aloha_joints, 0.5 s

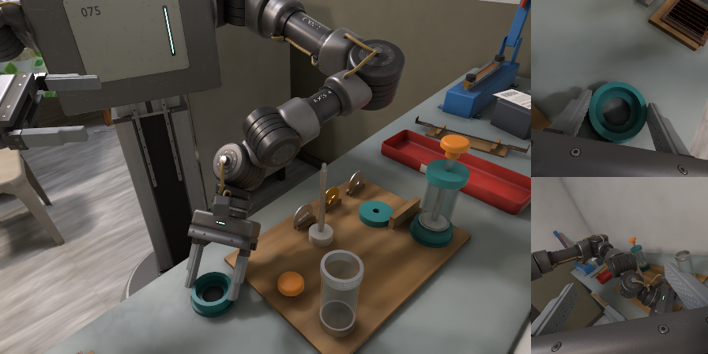R joints 42 42 -20 135 -50 6 -81, 433 -87 327, 19 98 -7, 96 -20 -21, 110. L joints 75 27 -99 109 -33 -42 -73, 561 27 30, 55 -46 -70, -65 -76 0, 69. Torso joints 711. Camera 988 -2 544, -78 25 -58, 34 94 -5
[1.302, 0.471, -1.734, 1.904, -0.568, -0.728, -1.279, 0.63, 0.736, 0.736, -0.341, 2.364, -0.879, 0.102, -1.417, 1.00, 0.711]

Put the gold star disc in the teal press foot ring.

[1.322, 0.481, -1.725, 1.937, -0.606, -0.734, -1.240, 0.83, 0.735, 0.736, -0.341, 2.365, -0.879, 0.102, -1.417, 1.00, 0.712]
